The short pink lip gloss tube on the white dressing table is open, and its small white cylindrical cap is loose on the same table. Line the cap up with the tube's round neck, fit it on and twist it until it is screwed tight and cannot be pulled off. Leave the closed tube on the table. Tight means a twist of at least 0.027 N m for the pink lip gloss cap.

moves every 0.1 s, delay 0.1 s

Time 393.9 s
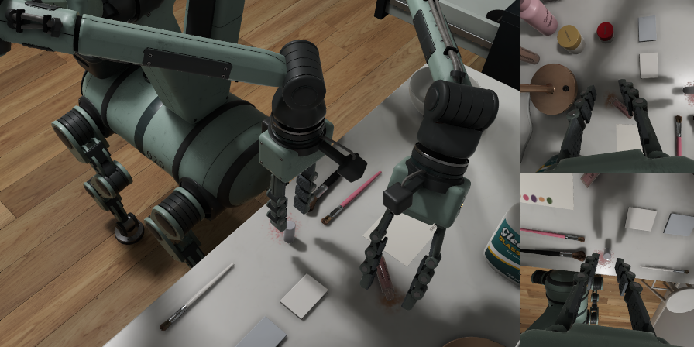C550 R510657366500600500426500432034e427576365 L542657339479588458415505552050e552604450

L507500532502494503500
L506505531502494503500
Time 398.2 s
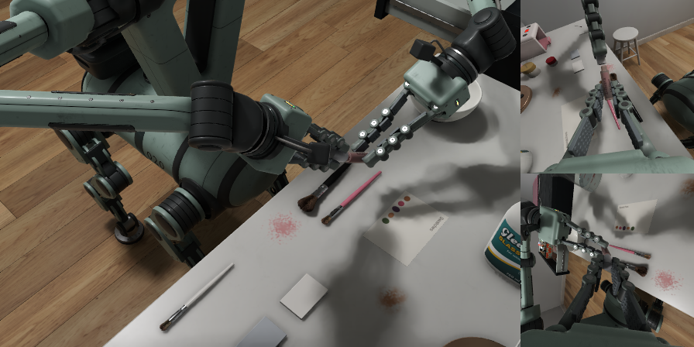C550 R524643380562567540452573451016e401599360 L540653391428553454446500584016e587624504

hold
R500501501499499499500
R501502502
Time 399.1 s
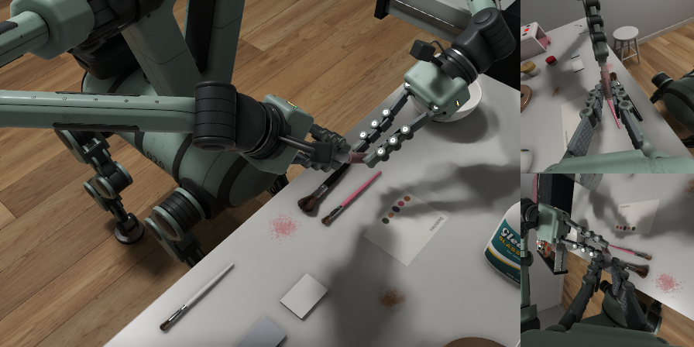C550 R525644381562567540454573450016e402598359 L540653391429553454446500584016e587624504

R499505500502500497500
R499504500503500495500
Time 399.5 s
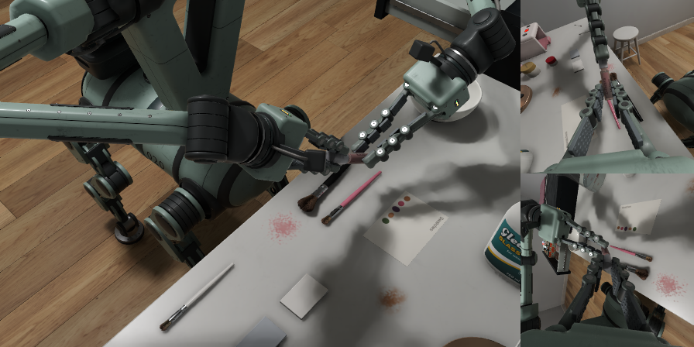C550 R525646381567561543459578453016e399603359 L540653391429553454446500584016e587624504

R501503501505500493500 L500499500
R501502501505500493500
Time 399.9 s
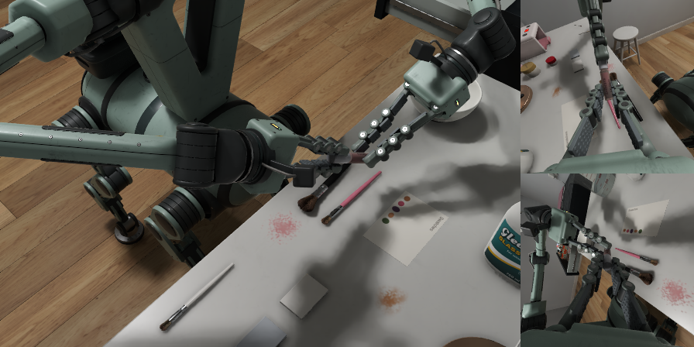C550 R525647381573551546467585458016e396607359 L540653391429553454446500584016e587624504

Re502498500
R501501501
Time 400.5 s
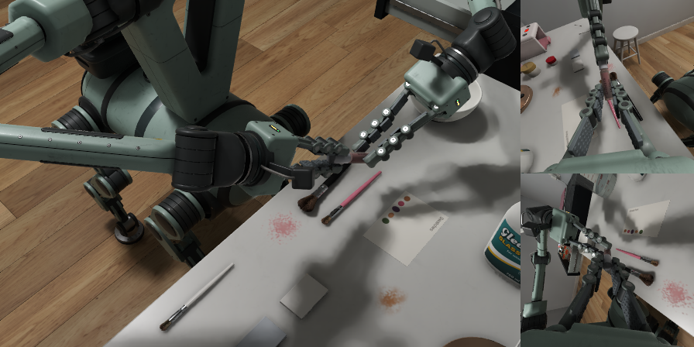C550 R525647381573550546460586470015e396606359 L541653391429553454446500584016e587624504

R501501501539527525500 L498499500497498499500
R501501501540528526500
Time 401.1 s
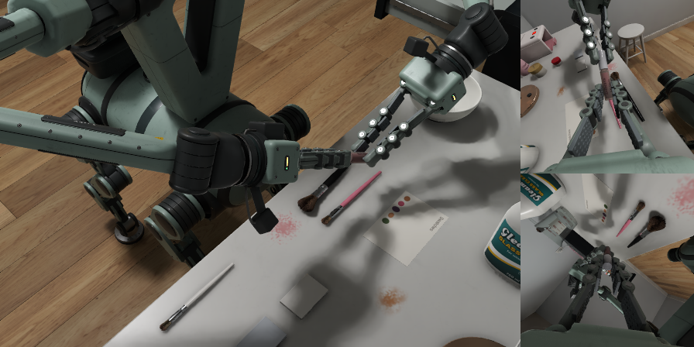C550 R525647381573550547433540563015e397598361 L540653391433553448443507582016e587624507

R501501502540528527500 L499499500495497498500
R501501502540528526500 L499499500495498498500
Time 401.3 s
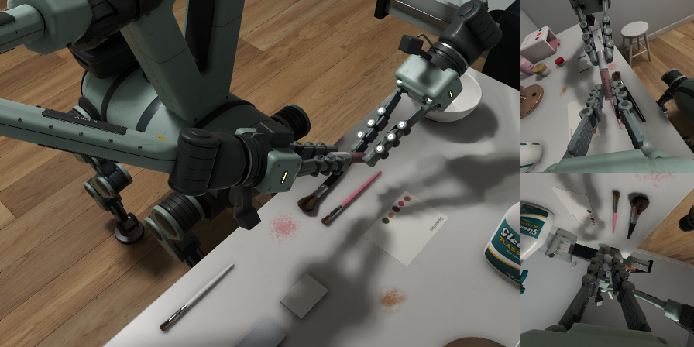C550 R525647381573550547444504583015e399594362 L540653391435552445441511580016e587624509

R500501502540527526500 L499499500496498498500
R500501502540527526500 L499499500496497498500
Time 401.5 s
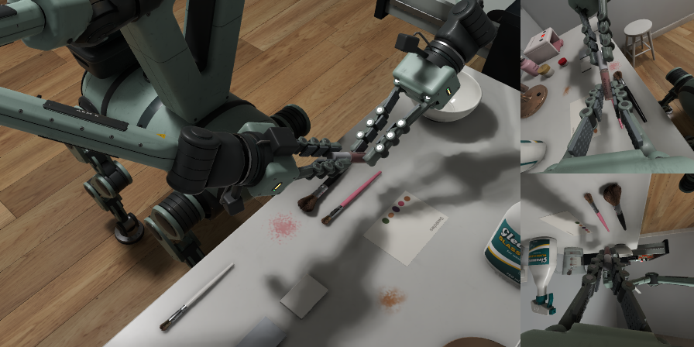C550 R525647381574549546465469589015e400590363 L540653391437552442440515579016e588624511

R501501502540527526500e515472510 L499499500495497498500
R501501502540527527500 L499499499495497497500
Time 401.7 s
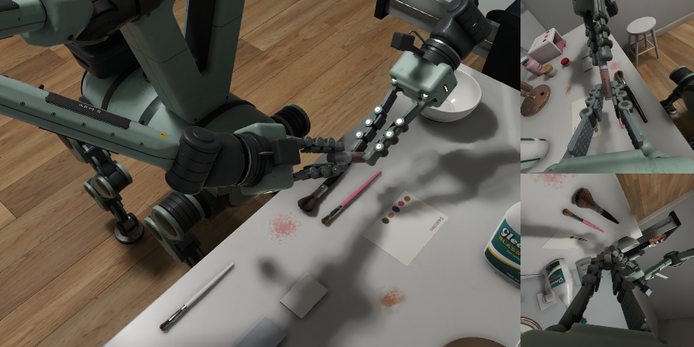C550 R525647381574549546498433574015e403582366 L540653392440551439438519576016e588624514

R501501502540527527500 L500499499495497498500
R500500502540527526500 L499499499495497498500
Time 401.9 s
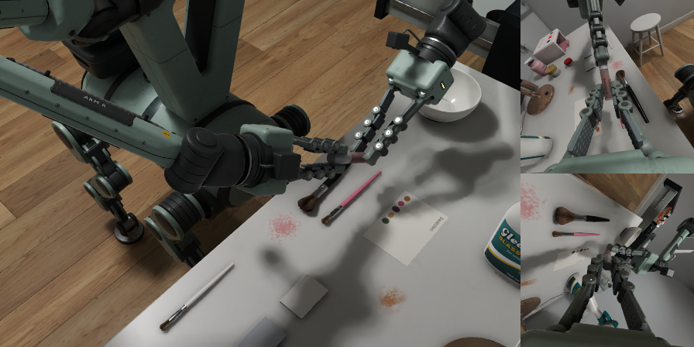C550 R525647381573550546526416548015e407576368 L540653392443550436437523574016e588624515

R500501502540527526500 L499500500495497498500
R501500502540527526500e512485508 L500499500495497498500
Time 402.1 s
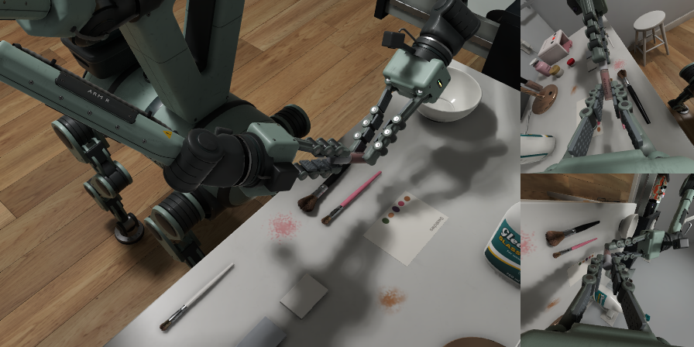C550 R525647381573550546549414514015e410572371 L539653392445549433436527572016e588624517

R501500502540527526500e505495503 L500500500495497498500
R500500502540527526500e502499501 L499500499496497497500
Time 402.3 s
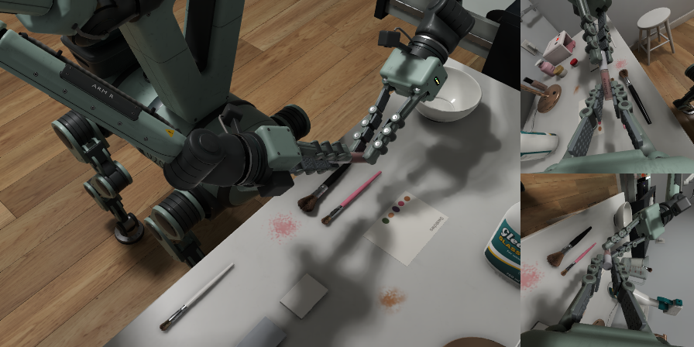C550 R525647381573550546561422486015e411570371 L540653392447548430435530570016e588624518

R501500502540527526500e502499500 L499500500496497497500
R501500502540527526500e502499500 L500500500495497498500
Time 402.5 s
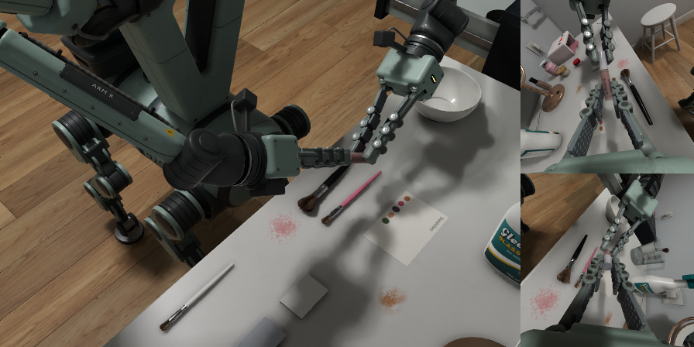C550 R525647381573550546568444452015e411570371 L539653392450547428434533568016e588623519

R501500502540527526500e501500500 L500500499496497498500
R500500502540527526500e501500500 L499500499496497497500
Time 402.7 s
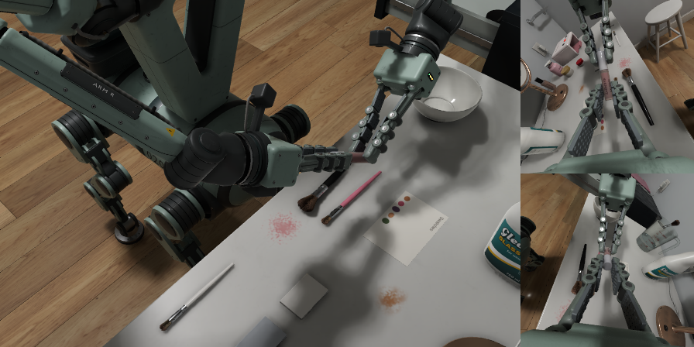C550 R525647381573550546560485421015e411570371 L539654392453545424433537564016e588622521

R500500502541527526500e502499500 L500499500496497497500
R501500502540527526500e502500499 L500500500496497498500
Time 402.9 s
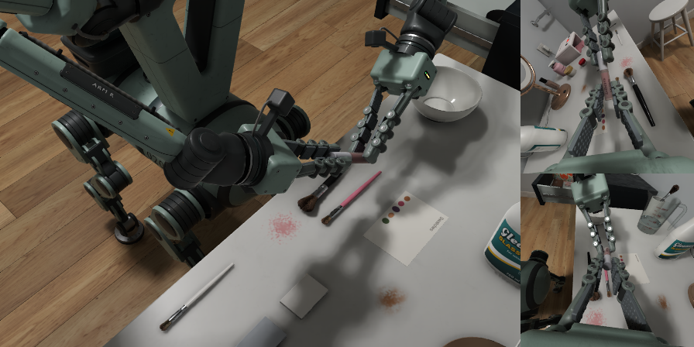C550 R525647381573550546542521411015e411570371 L539653392455544422433541561016e588621522

R501501501540527526500e501500500 L500500499497498498500
R500501501540527525500e502499501 L499500500498499499500
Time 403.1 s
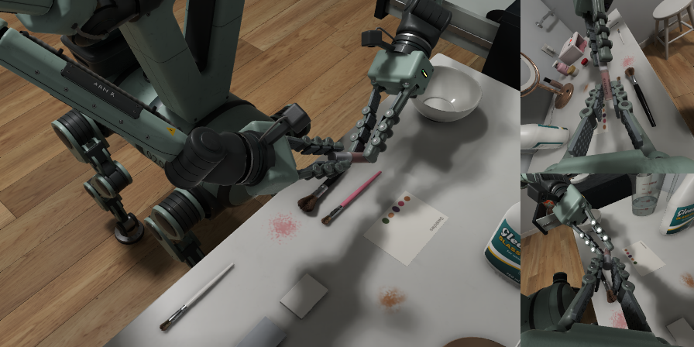C550 R525647381573550546516553417015e411570371 L539654392457543420432543559016e588620523

R500500501540527526500e503497501 L500499500498499499500
R501500501537525524500e507493504 L500499500497499499500
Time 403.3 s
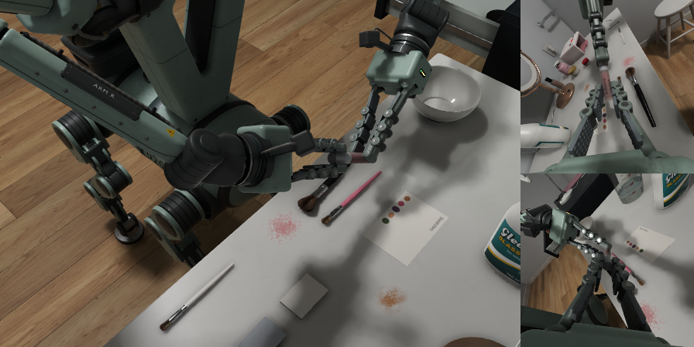C550 R525647381573550546488576436016e412570372 L539653392458542420432544558016e588620523

R500499500524516515504 L499500500498499499500
R498499499
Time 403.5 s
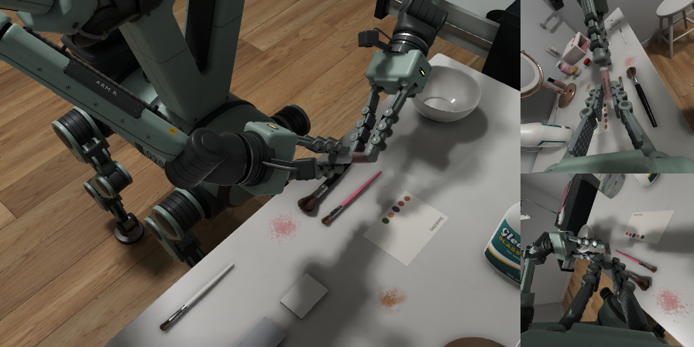C550 R525647381573550547473584453017e413569372 L539653392459541419432545557016e588620524

R497497498501501501500
R497498497 L501501500
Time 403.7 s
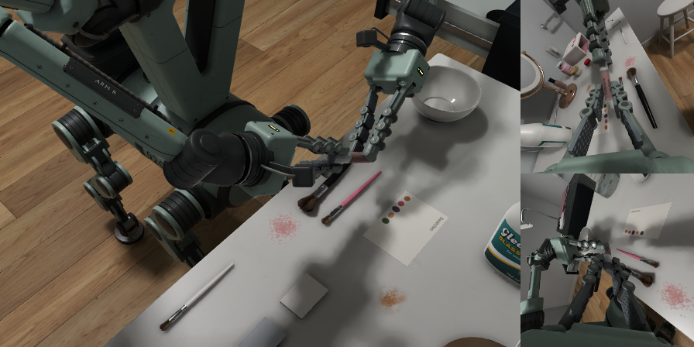C550 R525646381573550547470585456016e413567373 L539653392459541418432546557016e588619523

hold
R498499498
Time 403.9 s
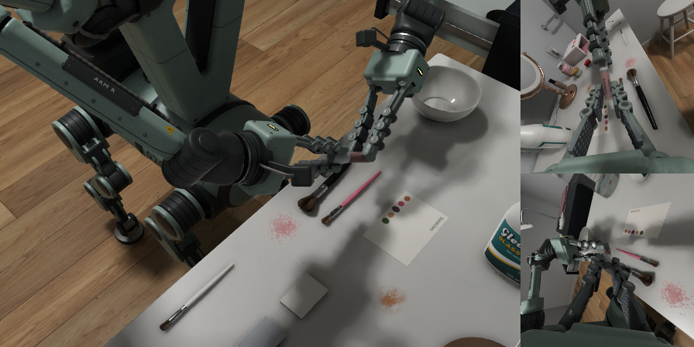C550 R524646381573550547470585456016e413567373 L538653392459540418432546557016e588619523

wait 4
R500500499500500500518
R500500500
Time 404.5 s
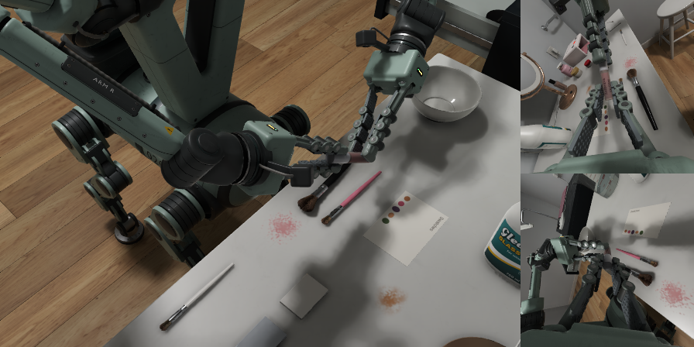C550 R524646381573550547470585456016e413567373 L538653392459540418432546557016e588620523

R500500500
R499499499
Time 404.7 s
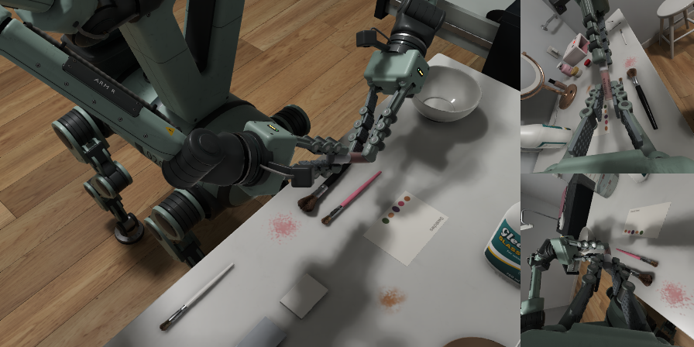C550 R524646381573550547469585456016e413567373 L539653392459541418432546557016e588620523

R496497497498499499500
R492495495497498498500
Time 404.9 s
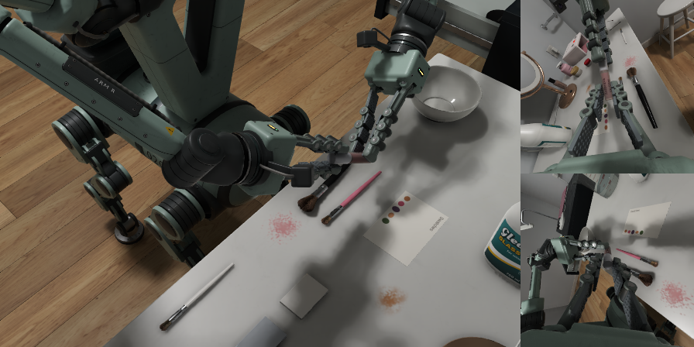C550 R524646381573550546470584456032e412567374 L539653392459541418432546557016e588620523

R486490491495496496500
R481486487493495495500 L500501499
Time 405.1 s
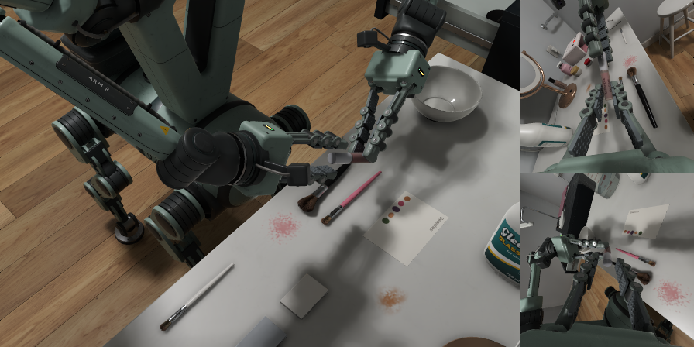C550 R522645379573550547472584453034e409567375 L539653392459541418432546557016e588620523

R479486487491494495500 L500501495502500500500
R481488489491494495500 L500502489505500500500
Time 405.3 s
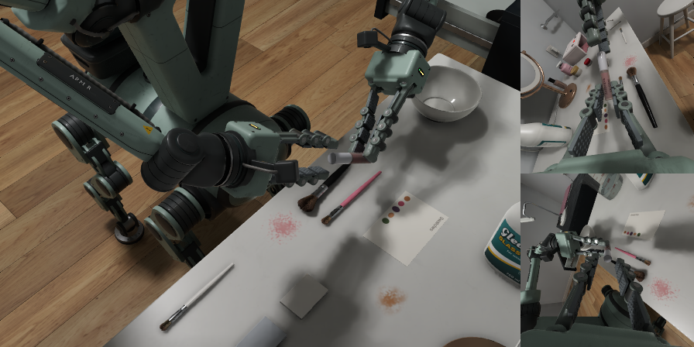C550 R518642377573550546476582449034e406567376 L539653392459541418432546557016e588620523

R487491492493495495500 L501503479509499500500e499484471
R493495495495496497500 L501505470512499500500e497479460
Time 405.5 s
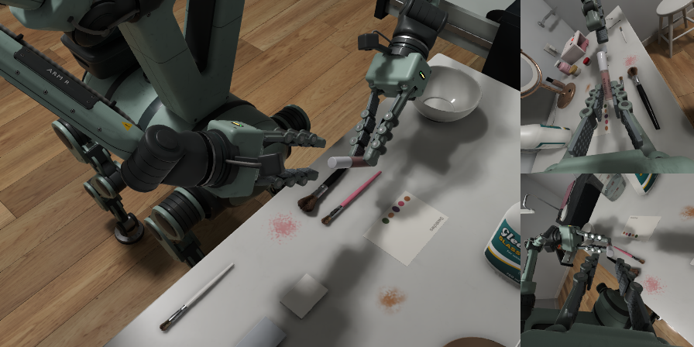C550 R514639374573550546482579442034e402567377 L539654390459544420432544559016e588619520

R497498497 L501506464515499500500e493481449
R499500499499499500500 L502506460517498500500
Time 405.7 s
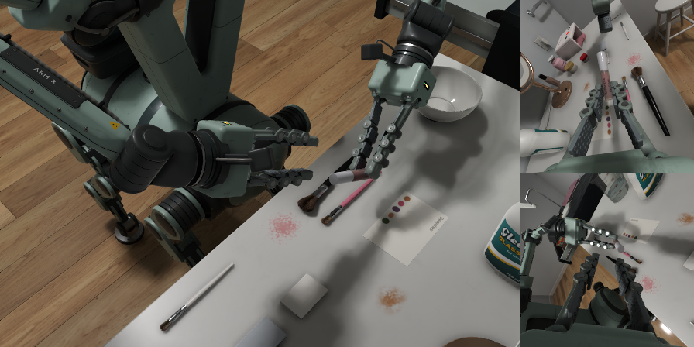C550 R512638373573550546486577438034e400567378 L539655381459553426432536563016e586613505

R500500500 L502506459517497499500
L502506459517497498500
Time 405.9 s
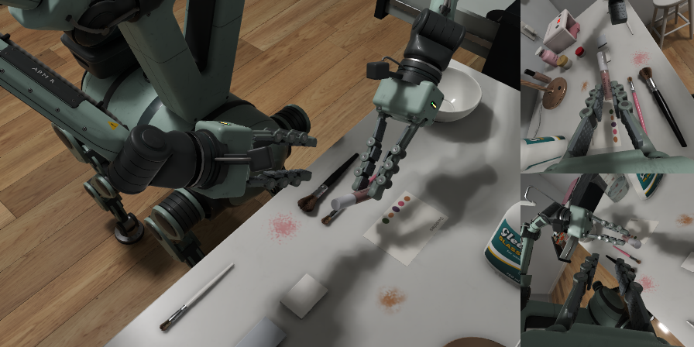C550 R512638373573551546486577438034e400567378 L540656374460561431431529566016e585611499

L502506459516497498500
L502506459516497498500
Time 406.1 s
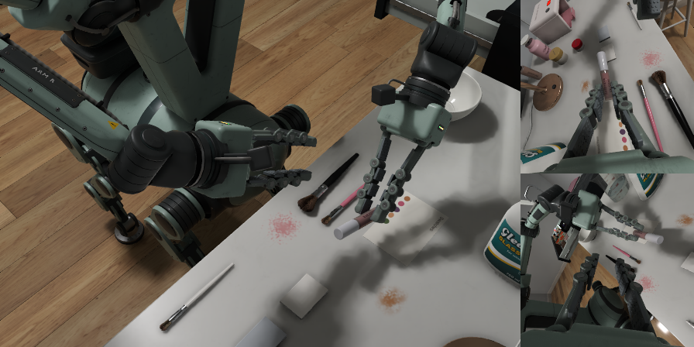C550 R512638373573551546486577437034e400567378 L540658363462572442430519569016e577608479

L501508460516496498500
L500509463514496498500
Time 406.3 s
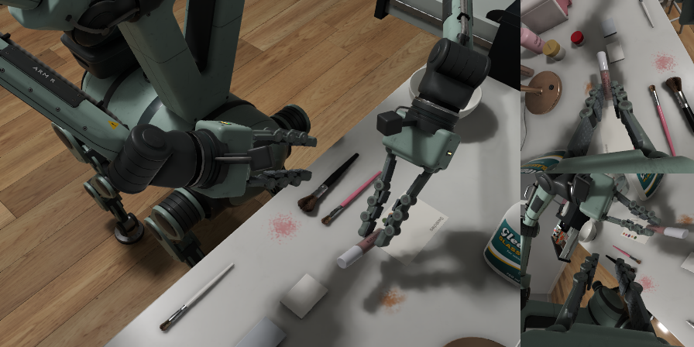C550 R512638373573551546486577437034e400567378 L540660354464579451429510569016e568608465

L500513469511497497500
L499516476509498498500
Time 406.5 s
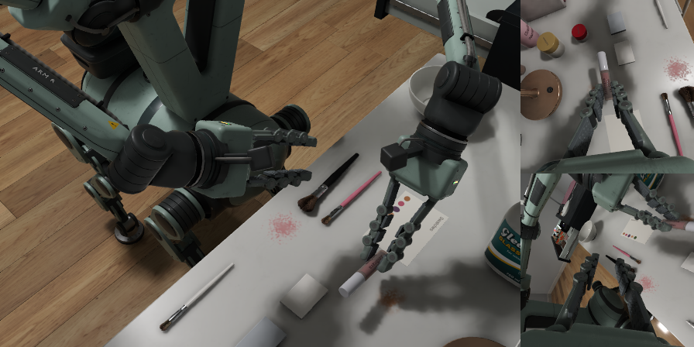C550 R512638373573551546486577437034e400567378 L540661348465583457428505569016e563609459

L498518484505499498500
L499517491502499498500
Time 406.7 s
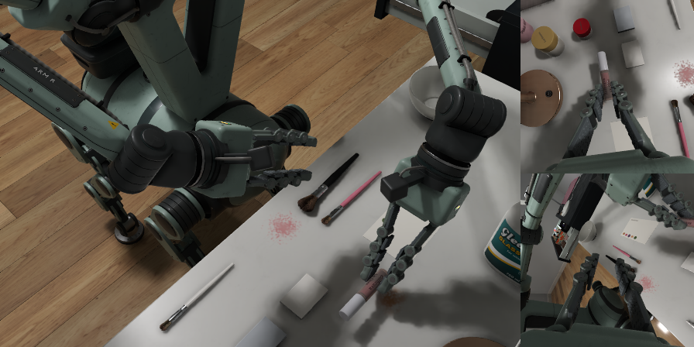C550 R512638373573551546486577437034e400567378 L540664342467587463427501568016e553611450

L501512496501499499500
L500506498
